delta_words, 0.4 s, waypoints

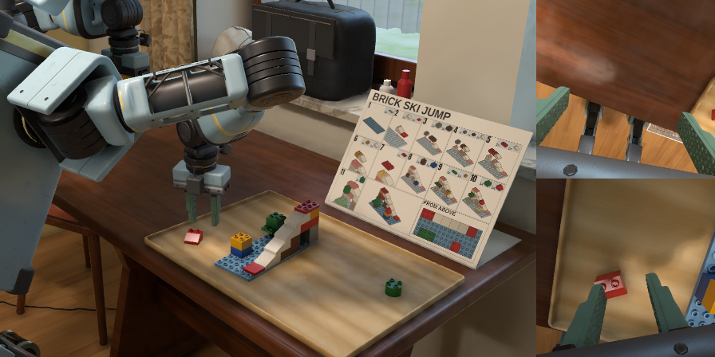R -127 651 1296, 2 100 5, 95 0 -31, 42. L -321 466 1524, 0 100 0, 80 0 -60, 110. Base. Camera 711, 1 39 92, 100 -2 0

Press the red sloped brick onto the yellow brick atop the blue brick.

R left 21 down 7 near 3 tipnear 3 ccw 3 tipleft 1 L right 0
